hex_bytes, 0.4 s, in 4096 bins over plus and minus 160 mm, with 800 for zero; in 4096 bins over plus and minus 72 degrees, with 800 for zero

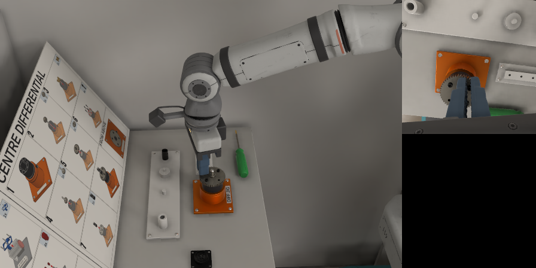R -9 712 721, 0 100 0, -25 0 97, 5. Base. Camera 794, -1 65 76, 100 2 0

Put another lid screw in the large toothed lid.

7F382E8047FC7FFB82FFF800800800
